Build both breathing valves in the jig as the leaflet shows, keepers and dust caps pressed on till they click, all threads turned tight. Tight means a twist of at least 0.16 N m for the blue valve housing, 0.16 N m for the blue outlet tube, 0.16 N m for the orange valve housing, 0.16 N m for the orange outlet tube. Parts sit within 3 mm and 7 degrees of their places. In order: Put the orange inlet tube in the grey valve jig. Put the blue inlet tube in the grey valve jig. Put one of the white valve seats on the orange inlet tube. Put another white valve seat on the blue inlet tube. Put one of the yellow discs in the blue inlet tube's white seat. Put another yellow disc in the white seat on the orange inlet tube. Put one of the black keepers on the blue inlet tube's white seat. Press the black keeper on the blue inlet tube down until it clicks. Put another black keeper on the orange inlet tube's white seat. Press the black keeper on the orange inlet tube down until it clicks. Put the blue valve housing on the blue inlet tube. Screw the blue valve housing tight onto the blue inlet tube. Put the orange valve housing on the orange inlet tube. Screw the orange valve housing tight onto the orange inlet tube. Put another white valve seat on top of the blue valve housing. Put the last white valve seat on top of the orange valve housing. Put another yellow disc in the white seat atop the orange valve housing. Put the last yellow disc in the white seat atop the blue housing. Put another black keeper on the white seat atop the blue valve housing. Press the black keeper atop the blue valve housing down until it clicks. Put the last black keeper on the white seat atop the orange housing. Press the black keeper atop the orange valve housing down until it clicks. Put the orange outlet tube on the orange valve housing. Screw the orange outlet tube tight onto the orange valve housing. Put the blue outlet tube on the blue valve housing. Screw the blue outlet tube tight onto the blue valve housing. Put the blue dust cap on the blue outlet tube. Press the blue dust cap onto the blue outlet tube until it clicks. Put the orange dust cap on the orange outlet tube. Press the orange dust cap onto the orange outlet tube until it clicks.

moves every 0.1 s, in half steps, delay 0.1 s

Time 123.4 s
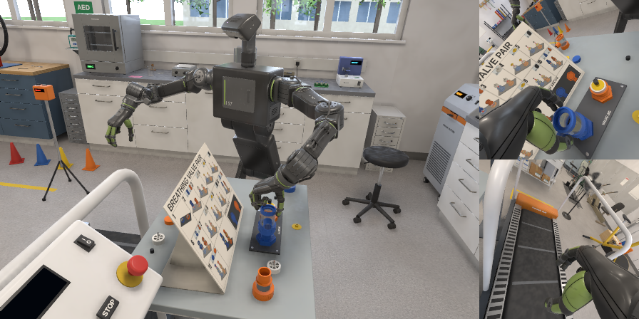C525 R376629562502600498438499422063t515507624i524586626m506586625r490541566l478539559e388601657 L522639456502600500590498457056t516489625i524417626m506418625r490460566l479460559e581576503

L501500504498398501500
Re499502498 L503498503497408503500e569474537
L503498503497418503500
L503498503500430503500
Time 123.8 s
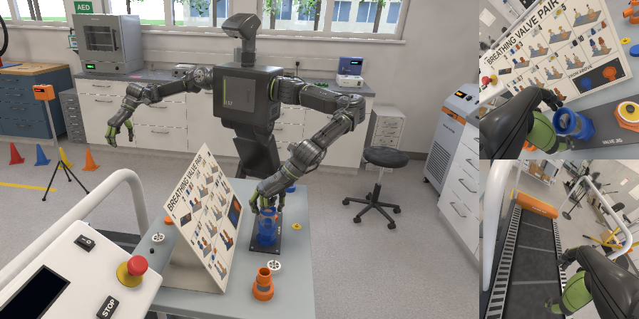C525 R376630562502600498438500422063t515507624i524586626m506586625r490541566l478539559e388601656 L523639456502600500597498525056t516489625i524417626m506418625r490460566l479460559e597572511

L501498504500438503500
L500498503500440500500e510476510
L501498504500440500500e503486503
L501496504500440500500e505506503
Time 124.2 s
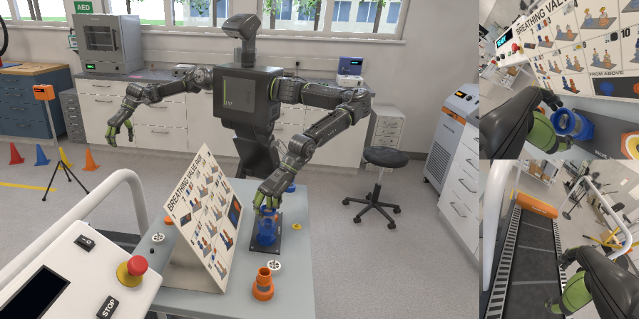C525 R376630562502600498438500422063t515507624i524586626m506586625r490541566l478539559e388601656 L523640456501600501576499566056t516489625i524417626m506418625r490460566l479460559e601569514

L501498502500438500500e502522499
L503498500499432498500e494528492
Re500498500 L503498500497418500500e479528484
L501498502497404500500
